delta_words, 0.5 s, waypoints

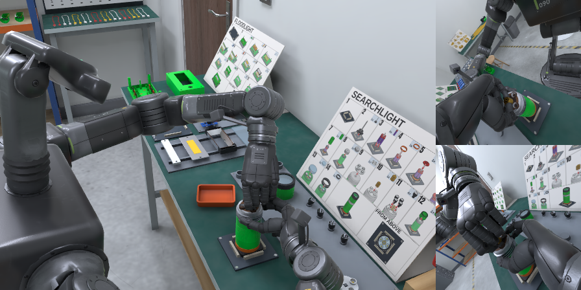R 74 620 708, -80 25 54, 55 -2 83, 49, tips 19 16 124, 29 80 125, 6 80 125, -10 43 56, -22 42 51. L 69 596 714, 0 100 0, 15 0 99, 4, tips 18 -33 106, 18 -60 107, 6 -44 70, -10 -41 62, -21 -39 56. Base. Camera 1533, 0 53 85, 100 0 0

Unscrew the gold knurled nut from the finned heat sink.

R down 7 tipnear 1 close 15t500548481i492472493m500474492r500499500l500500500 L away 2 ccw 49 close 4t501496499i500504499m500500495r500499496l501500498 B500500500
